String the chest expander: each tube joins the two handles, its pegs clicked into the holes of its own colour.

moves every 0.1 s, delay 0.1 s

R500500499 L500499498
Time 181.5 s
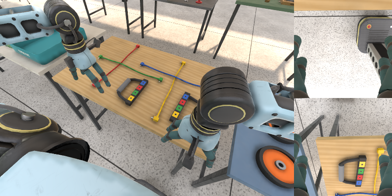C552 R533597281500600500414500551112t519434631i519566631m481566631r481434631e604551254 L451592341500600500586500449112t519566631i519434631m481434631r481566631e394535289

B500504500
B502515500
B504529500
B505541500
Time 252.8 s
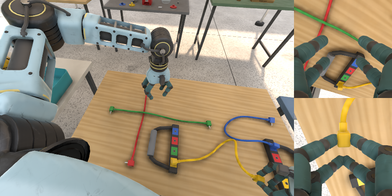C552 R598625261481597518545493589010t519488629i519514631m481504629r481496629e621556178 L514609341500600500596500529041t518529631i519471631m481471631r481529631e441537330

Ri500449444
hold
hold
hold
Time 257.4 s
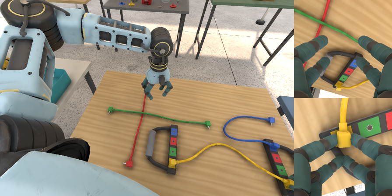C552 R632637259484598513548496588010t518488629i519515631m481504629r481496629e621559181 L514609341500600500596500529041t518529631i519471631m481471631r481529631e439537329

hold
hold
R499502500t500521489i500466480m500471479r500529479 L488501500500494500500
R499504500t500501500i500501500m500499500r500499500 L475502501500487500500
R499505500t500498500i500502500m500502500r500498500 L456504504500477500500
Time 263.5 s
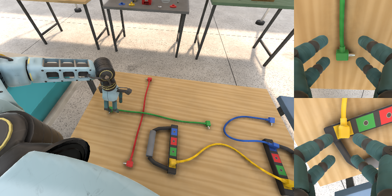C552 R634631258484598513548496588026t518479631i519521631m481520631r481480631e621558180 L465638343500600500486500401041t518529631i519471631m481471631r481529631e402556308

hold
L499500499
hold
hold
Rt500491500i500509500m500510500r500491500 L501504500t500495500i500506500m500505500r500495500
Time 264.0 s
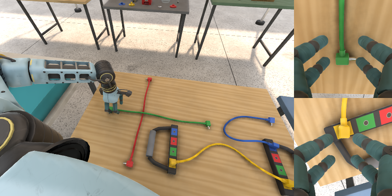C552 R634631258484598513548496588026t518479631i519521631m481520631r481480631e621558180 L465639343500600500486500401041t518529631i519471631m481471631r481529631e402556309

L503510499
Ri500507500 L504515499t500495500i500506500m500505500r500495500
Rm500503500 L503518499t500495500i500506500m500505500r500495500e508499511
L501515500t500495500i500506500m500505500r500495500
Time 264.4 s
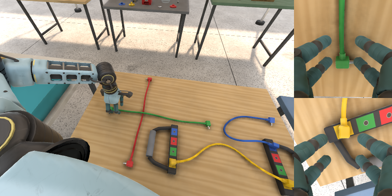C552 R634631258484598513548496588042t518471631i519529631m481529631r481472631e621558180 L466641343500600500486500401031t518524631i519477631m481476631r481524631e403557310

L498511500t500494500i500506500m500505500r500495500
L496507500t500494500i500506500m500505500r500495500
L494504500t500494500i500506500m500505500r500495500
L494501500t500494500i500506500m500505500r500495500
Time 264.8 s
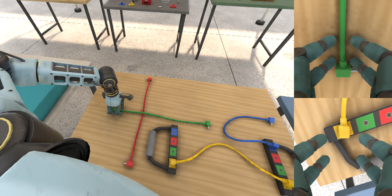C552 R634631258484598513548496588043t518470631i519529631m481529631r481471631e621558180 L466646343500600500486500401015t518516631i519485631m481482631r481518631e405557311

L494501500t500494500i500506500m500505500r500495500
L495501500t500494500i500506500m500505500r500495500
Lt500494500i500506500m500505500r500495500
Lt500493499i500507499m500505500r500495500
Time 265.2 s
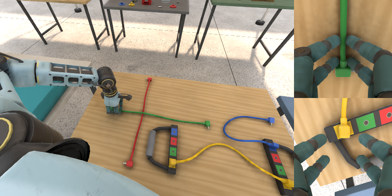C552 R634631258484598513548496588043t518470631i519529631m481529631r481471631e621558180 L464646343501600500485500401006t518511632i519489632m481487631r481513631e404557311

Lt500490496i500515494m500513495r500487495
Lt500473483i500538474m500536476r500464476
Lt500461470i500550450m500549453r500451453
L498501500t500458464i500552440m500550444r500450444
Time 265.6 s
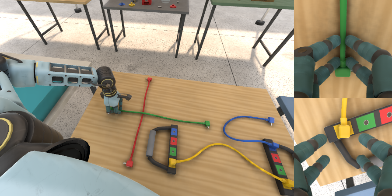C552 R634631258484598513548496588043t518470631i519529631m481529631r481471631e621558180 L464646343501600500486500401004t519510632i519490632m481490631r481511631e404557311

L498499499i500551441r500450445
L498495499m500549445
L499489499i500551441
L500482499502497500500
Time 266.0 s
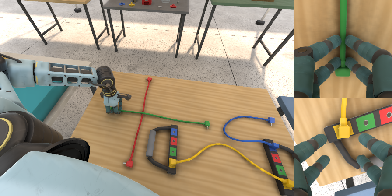C552 R634631258484598513548496588043t518470631i519529631m481529631r481471631e621558180 L464645343500600500486500401003t518510632i519490632m481490631r481510631e404557310

L502477498503492500500
L505475497505482500500
L508476496507474501500
L510476496509468501500
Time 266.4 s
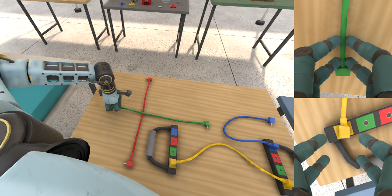C552 R634631258484598513548496588043t518470631i519529631m481529631r481471631e621558180 L465638343500600503497503400003t518510632i519490632m481490631r481510631e402556308

L511476495510465502500
L511476495510463503500
R499498499 L512477495510463504500
R496491501502499500500 L514480494510463505500
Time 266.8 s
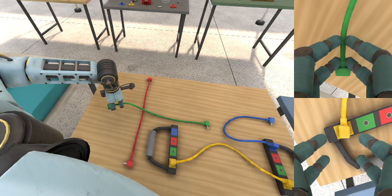C552 R634631258484598513548496588043t518470631i519529631m481529631r481471631e621558180 L469630342493599514540516410003t518510632i519490632m481490631r481510631e403555310

R491481504503499499500e499497497 L517483493509463505500e528490528
R481469509506497499500 L520487492508462506500
R471461513508496499500 L522490492508462507500
R459465519509495498500 L524493492507462509500
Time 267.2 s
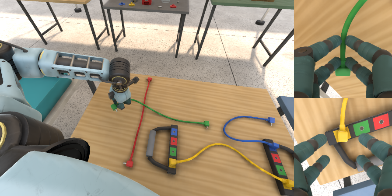C552 R630625260485597517546492588043t518470631i519529631m481529631r481471631e620557178 L474625340481597518568526432003t518510632i519490632m481490631r481510631e410553316

R448474524509495498500 L525494492506463509500
R442483528509495498500 L526494492505463509500
R438488531510495498500 L525494492504463510500
R437490531510495498500 L525494492503463510500e552497518
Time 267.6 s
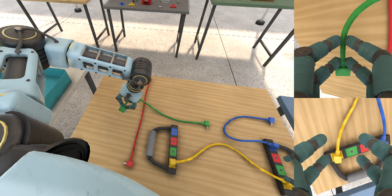C552 R614616268486596526541482590043t518470631i519529631m481529631r481471631e620555177 L482623337464593513586538467003t518510632i519490632m481490631r481510631e426551327

R436491531510495498500e510507525 L525494492502463510500
R436491531510494498500 L525494492500463510500
R436490531510494498500 L525494492499463510500
R436491531510495498500 L524494493498463510500e540501505
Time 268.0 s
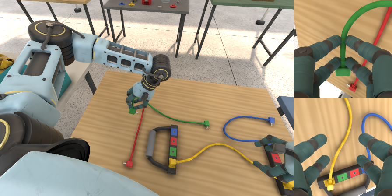C552 R591613280488592536534469589043t518470631i519530631m481529631r481471631e623559188 L491621334450586493586550509003t518510632i519490632m481490631r481510631e445550333

R435491531510495498500 L524494493497463510500e538498503
R436491531510495497500 L523494493496463509500e531498501
R436490531510495497500e498514564 L523494493496463509500
R436490531511495496500e493514567 L523494494495463508500
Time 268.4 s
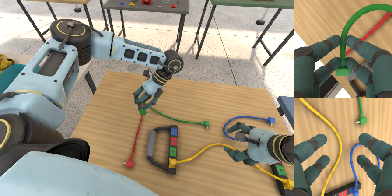C552 R571610291489589545528459587043t518470631i519530631m481529631r481471631e624563206 L499619331449580468569560540003t518510632i519490632m481490631r481510631e456550333

R435490531511495496500e487510570 L523494494493463508500
R435491530510495496500 L522495493492463507500
R436491530510496496500 L522494493492463506500
R437490531510496496500 L522494493491463505500
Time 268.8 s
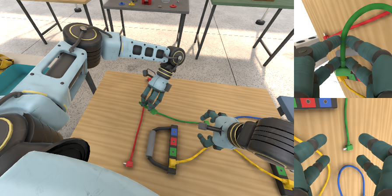C552 R550607301490583554521449583043t518470631i519530631m481529631r481471631e619567230 L507617329461572443542569559003t518510632i519490632m481490631r481510631e460553333

R438491530510496496500 L521494493491464504500
R447492525509496497500 L518495493492469503500
R458494519507497498500e471501537 L513496495493476502500
R474496511 L508497496495485501500
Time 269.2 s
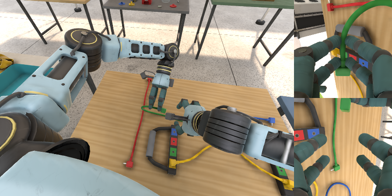C552 R534604310491579561516441579043t518470631i519530631m481529631r481471631e610569245 L513615326480565427518576563003t518510632i519490632m481490631r481510631e460556332

L505498497
R497499501501499500500
hold
hold
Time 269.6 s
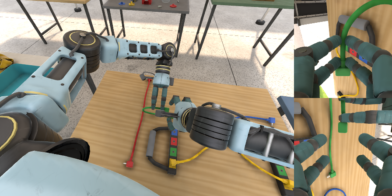C552 R529604312491577563515439578043t518470631i519530631m481529631r481471631e605568250 L515615326487563423512578562003t518510632i519490632m481490631r481510631e458557333

hold
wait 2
R501500498 L499500498
R502500498
hold
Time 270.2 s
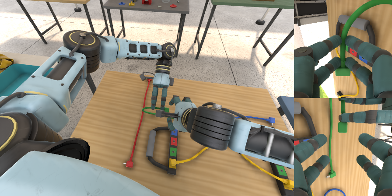C552 R530604312490577563514439578043t518470631i519530631m481529631r481471631e605568250 L515615326487563423512578562003t518510632i519490632m481490631r481510631e458557333

hold
hold
R499507504500501500500t500505500i500495500m500495500r500505500
R497514508500502501500
R496521513t500505500i500495500m500494500r500505500
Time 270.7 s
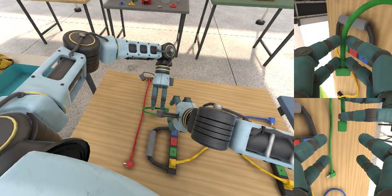C552 R530604312491577563514439578041t518471631i519529631m481529631r481472631e606569250 L515615326487563423512578562003t518510632i519490632m481490631r481510631e458557333

R496524516501502501500t500505500i500494500m500494500r500505500
R497522515t500505500i500494500m500495500r500505500
R498518513t500505500i500494500m500494500r500505500
R499511508t500505500i500494500m500494500r500505500
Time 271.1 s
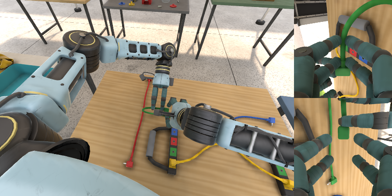C552 R529612317491577563517439577027t518478631i519522631m481521631r481478631e603572251 L515615326487563423512578562003t518510632i519490632m481490631r481510631e458557333

R499506504t500505500i500494500m500494500r500505500
Rt500505500i500494500m500494500r500505500
Rt500505500i500499500m500494500r500505500 Lt500460467i500550445m500548449r500451449
Rt501500500m500494500r500505500 Lt500463473i500548455m500545458r500454458
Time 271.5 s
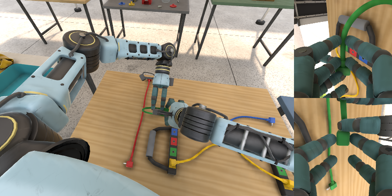C552 R528615320491577563517438577016t518484631i519516632m481515631r481484631e602574252 L515615326487563423512578562003t518510632i519490632m481491631r481510631e458557333

Rt500499500m500494500r500505500 Lt500467478i500543464m500540467r500459467
R500500499m500494500r500505500 Lt500472484i500538474m500535476r500465476
Rm500495500r500505500 Lt500476487i500533479m500530481r500469481
Rr500505500
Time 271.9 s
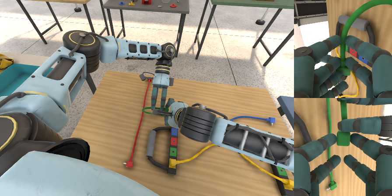C552 R528615320491577564517438577017t519484631i519517632m481508631r481489631e602574252 L515615326487563423512578562003t518510632i519490632m481490631r481510631e458557333

Rr500505500
Rt500509496i500485494m500487493r500512494
Rt500525487i500463477m500465474r500533475
Rt500536475i500451455m500454450r500545452
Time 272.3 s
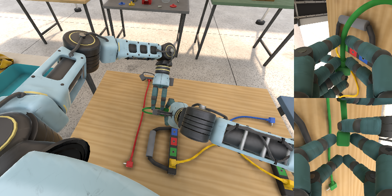C552 R528615320491577564517438577013t518486630i519515631m481505631r481494631e602574252 L515615326487563423512578562004t518510632i519490632m481490631r481511631e458557333

Rt500537472i500449448m500453443r500546446
Rt500536473r500545447 L500499499t500473485i500536476m500533478r500466478
Rt500535474 Lt500470481i500541469m500538472r500462472
Lt500474484i500537474m500534476r500465476
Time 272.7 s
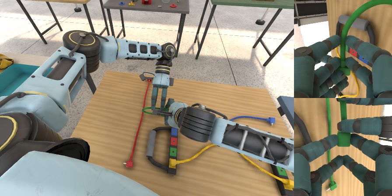C552 R528615320491577564517438577010t518488629i519514631m481504631r481495630e602574252 L515615326487563423512578561004t518510632i519490632m481490631r481511631e458557333

Lt500490493i500518489m500516490r500484490
Lt500511499i500491498m500491499r500508499
Lt500518500i500481500m500482500r500518500
Lt500520500i500478500m500480500r500520500
Lt500511500i500486501r500513501
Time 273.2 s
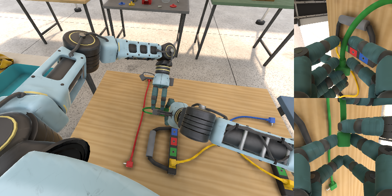C552 R528615320491577564517438577010t518488629i519514631m481504631r481495630e602574252 L515615326487563423512578562019t518519631i519484630m481483630r481517630e458557333

Lt500503500i500495500m500495500r500505500
Lt500499500
L500499499
L500498500m500501500
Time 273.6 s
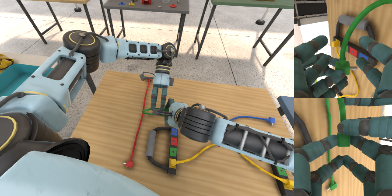C552 R528615320491577563517438577010t518488629i519514631m481504631r481495630e602574252 L515615326487563423512578562042t518529631i519471631m481471631r481529631e458557333

L501494505
L503487513
R502500498 L504481521501500500500
R507500496499500501500 L505477526502501499500
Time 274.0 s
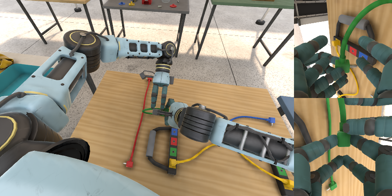C552 R528615320491577564517438577010t518488629i519514631m481504631r481495630e602574252 L515613328487563423512578562042t518529631i519471631m481471631r481529631e459556333

R518501491497501501500 L504479524504505494500
R534502485495501502500t501534476i500449447e526494474 L502485517507511488500
R548503479493502503500e535490462 L500491510511518482500
R558503475492502504500 L498496504514522477500
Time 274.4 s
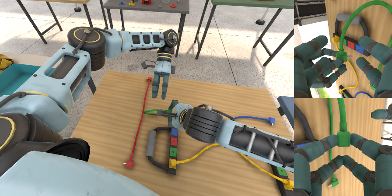C552 R535616317491579561518441579010t519488629i519514631m481504631r481495630e609573245 L516607336487567427523573564042t518529631i519471631m481471631r481529631e462553332

R562504473491502504500 L497499501515525476500
R564504473491502503500 L497500501516527476500r500499500
R564505473491502503500 L497501501516528477500
R565505473491502503500 L497501501517529478500
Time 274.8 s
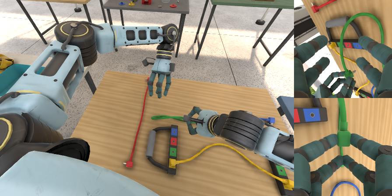C552 R552617310488583554522449583010t519488629i519514631m481504631r481495630e617570231 L516607338488580441553555564042t518529631i519471631m481471631r481529631e456551333

R565505473490502504500e517483445 L497501501517530480500
R565505473490502504500 L497501501517531482500
R564504473491502503500 L497501501517532484500
R564504473491502503500 L497502501517532486500
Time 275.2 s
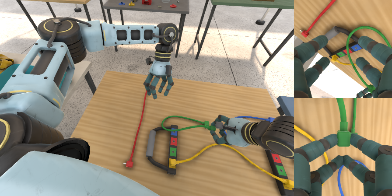C552 R573619301486588545526459588010t519488629i519514631m481504631r481495630e624566213 L515608339492592461583528549042t518529631i519471631m481471631r481528631e448548332

R564504473491502503500 L497502500518533488500
R564505473490502503500 L496502500518534490500
R564505473490502502500 L496502500518533492500
R564505474490503502500 L497502501516529493500
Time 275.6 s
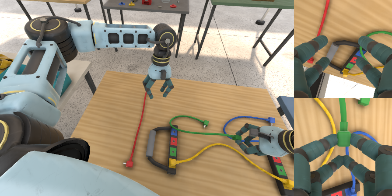C552 R597621291483592535529471591010t519488629i519514631m481504631r481495630e624562197 L514609340496599485599506513042t518529631i519471631m481471631r481528631e441547331

R563504474490503502500 L497501501513523495500e489496497
R563505474490503502500 L498501500508514497500
R563505473491502502500t499534476i500450446
R563505473491502502500e500497499
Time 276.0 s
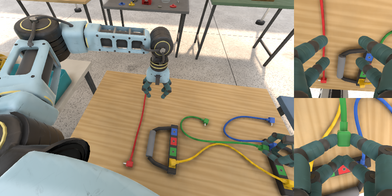C552 R618623282481595525533482593010t519488629i519514631m481504631r481495630e624560192 L513609341500600500599500489042t518529631i519471631m481471631r481528631e438546331

R557506476491502502500e501497505
R545506480493502501500
R531505487495501500500
R516503492
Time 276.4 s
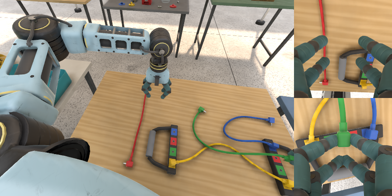C552 R635625275479596517535491593010t518488629i519514631m481504631r481495630e624560193 L513610341500600500599500488042t518529631i519471631m481471631r481528631e438546331

hold
hold
hold
hold
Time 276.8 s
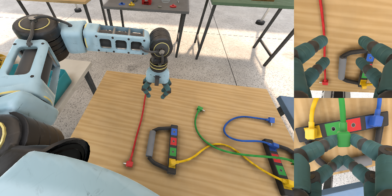C552 R638626273479596516535492593010t518488629i519514631m481504631r481495630e624560193 L513610341500600500599500488042t518529631i519471631m481471631r481528631e438546331

hold
hold
R498499501 L498499500
hold
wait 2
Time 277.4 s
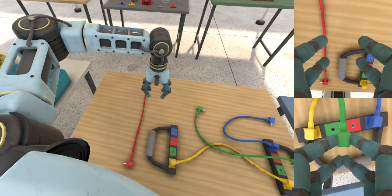C552 R638626274479597516535492593010t518488629i519514631m481504631r481495630e624560194 L513610341500600500599500488042t518529631i519471631m481471631r481528631e438546331

hold
R496504496499501500500
R493510493t501534477i500450445
R490517490498502500500
R489521489
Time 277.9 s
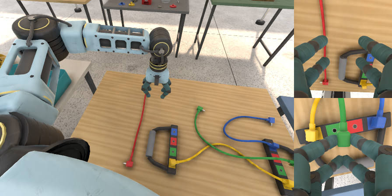C552 R637628273479597515536493593010t518488629i519514631m481504631r481495630e624560193 L513610341500600500599500488042t518529631i519471631m481471631r481528631e438546331

R491521492
R494518495
R497514498499500500500
R499512499
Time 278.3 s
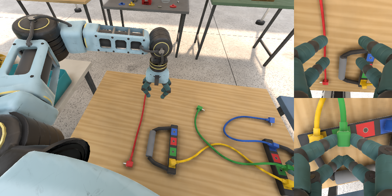C552 R635634270479597514537494593010t518488629i519514631m481504631r481495630e623561192 L513610341500600500599500488042t518529631i519471631m481471631r481528631e438546331

R499512500
R499513499
R498515499
R499516499 L500500500
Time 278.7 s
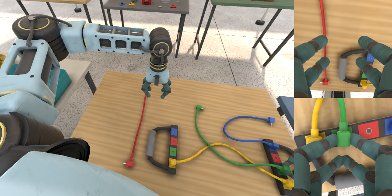C552 R635638270479597514537495593010t518488629i519514630m481504631r481495630e624563193 L513610341500600500599500488042t518529631i519471631m481471631r481528631e438546331

R499515499
Rt500535474i500450449
R499506499
R498500500
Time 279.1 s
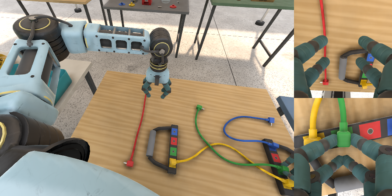C552 R636640271479597514537494593010t518488628i519514630m481504631r481495630e624563194 L514610342500600500599500488042t518529631i519471631m481471631r481528631e439546331

R498495500
R498491500
R498491499500500499500
hold
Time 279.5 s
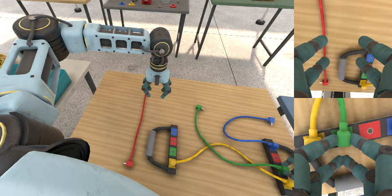C552 R634638270479597513537495593010t518488628i519514631m481504631r481495630e623563193 L513610341500600500599500488042t518529631i519471631m481471631r481528631e438546331

R498495499
hold
hold
hold
